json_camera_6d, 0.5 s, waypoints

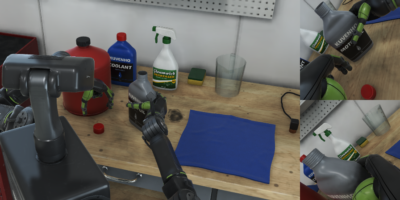R -25 -1 1498, -62 -24 75, 78 -32 54, 96, tips 15 -12 123, 21 106 124, 4 106 125, -12 107 122, -28 103 103. L -184 29 1483, -2 83 55, -87 26 -42, 77, tips 15 -1 124, 24 -92 125, 7 -92 125, -10 -40 66, -22 -39 59. Camera 1835, 2 -84 -55
{"right": {"position": [-0.025, -0.001, 1.498], "rotation": [-0.106, -0.917, -0.385, 0.781, -0.316, 0.538], "gripper": 0.096, "thumb": [0.015, -0.012, 0.123], "index": [0.021, 0.106, 0.124], "middle": [0.004, 0.106, 0.125], "ring": [-0.012, 0.107, 0.122], "little": [-0.028, 0.103, 0.103]}, "left": {"position": [-0.184, 0.029, 1.483], "rotation": [0.493, 0.487, -0.720, -0.870, 0.262, -0.419], "gripper": 0.077, "thumb": [0.015, -0.001, 0.124], "index": [0.024, -0.092, 0.125], "middle": [0.007, -0.092, 0.125], "ring": [-0.010, -0.040, 0.066], "little": [-0.022, -0.039, 0.059]}}

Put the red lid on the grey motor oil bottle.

{"right": {"position": [-0.025, -0.001, 1.497], "rotation": [-0.105, -0.916, -0.386, 0.782, -0.316, 0.537], "gripper": 0.096, "thumb": [0.015, -0.011, 0.123], "index": [0.021, 0.106, 0.125], "middle": [0.004, 0.107, 0.125], "ring": [-0.012, 0.106, 0.122], "little": [-0.028, 0.105, 0.102]}, "left": {"position": [-0.183, 0.036, 1.487], "rotation": [0.494, 0.487, -0.721, -0.870, 0.261, -0.419], "gripper": 0.077, "thumb": [0.015, -0.001, 0.124], "index": [0.023, -0.092, 0.126], "middle": [0.007, -0.092, 0.125], "ring": [-0.010, -0.040, 0.066], "little": [-0.022, -0.039, 0.059]}}
